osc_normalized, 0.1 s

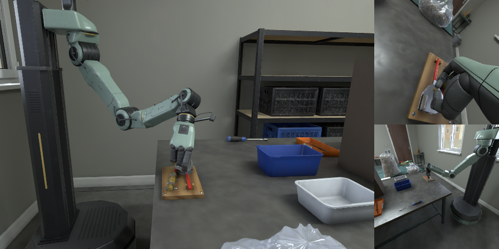R 478 -528 31, -7 8 -99, -35 -94 -5, 0, tips 20 43 128, 25 67 130, 8 53 76, -13 51 68. Base. Camera 316 -1266 361, 22 95 -22, 97 -22 1

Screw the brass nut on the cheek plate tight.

[0.000, -0.001, -0.003, 0.000, 0.000, 0.000, 0.98, -0.002, -0.009, 0.000, -0.004, 0.010, 0.001, 0.000, 0.000, 0.000, 0.000, 0.000, 0.000, 0.000, 0.000, 0.000]
